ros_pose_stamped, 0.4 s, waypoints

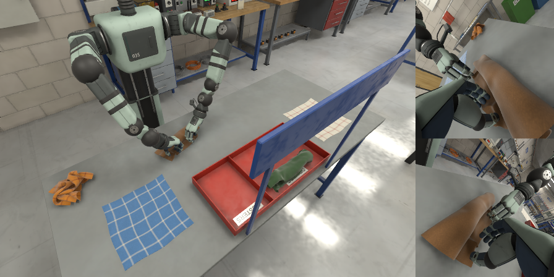R 472 -82 31, 0 -1 -100, -24 97 -1, 30, tips 12 18 105, 18 60 105, 3 61 105, -11 61 102. L 428 52 14, 0 1 -100, -31 95 1, 30, tips 12 -18 104, 18 -60 105, 3 -61 105, -11 -61 102. Base. Camera 1086 -309 770, -57 40 -72, 58 82 -1
right_pose: {position: {x: 0.4719, y: -0.0816, z: 0.0309}, orientation: {x: 0.123, y: -0.992, z: 0.006, w: 0.002}}
right_gripper: {position: 0.0302}
right_thumb: {thumb_x: 0.0123, thumb_y: 0.0177, thumb_z: 0.1047}
right_index: {index_x: 0.0180, index_y: 0.0603, index_z: 0.1052}
right_middle: {middle_x: 0.0032, middle_y: 0.0607, middle_z: 0.1052}
right_ring: {ring_x: -0.0107, ring_y: 0.0611, ring_z: 0.1022}
left_pose: {position: {x: 0.4281, y: 0.0518, z: 0.0142}, orientation: {x: 0.156, y: -0.988, z: -0.004, w: 0.000}}
left_gripper: {position: 0.0297}
left_thumb: {thumb_x: 0.0124, thumb_y: -0.0182, thumb_z: 0.1045}
left_index: {index_x: 0.0178, index_y: -0.0603, index_z: 0.1053}
left_middle: {middle_x: 0.0034, middle_y: -0.0607, middle_z: 0.1053}
left_ring: {ring_x: -0.0105, ring_y: -0.0611, ring_z: 0.1020}
base: {forward: 0.0000, left: 0.0000, turn_left: 0.000}

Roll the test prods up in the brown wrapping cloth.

right_pose: {position: {x: 0.4718, y: -0.0822, z: 0.0306}, orientation: {x: 0.123, y: -0.992, z: 0.006, w: 0.002}}
right_gripper: {position: 0.0305}
right_thumb: {thumb_x: 0.0118, thumb_y: 0.0179, thumb_z: 0.1041}
right_index: {index_x: 0.0179, index_y: 0.0603, index_z: 0.1052}
right_middle: {middle_x: 0.0032, middle_y: 0.0610, middle_z: 0.1052}
right_ring: {ring_x: -0.0106, ring_y: 0.0615, ring_z: 0.1027}
left_pose: {position: {x: 0.4285, y: 0.0519, z: 0.0093}, orientation: {x: 0.156, y: -0.988, z: -0.004, w: 0.000}}
left_gripper: {position: 0.0299}
left_thumb: {thumb_x: 0.0124, thumb_y: -0.0182, thumb_z: 0.1043}
left_index: {index_x: 0.0178, index_y: -0.0603, index_z: 0.1052}
left_middle: {middle_x: 0.0034, middle_y: -0.0606, middle_z: 0.1053}
left_ring: {ring_x: -0.0105, ring_y: -0.0612, ring_z: 0.1019}
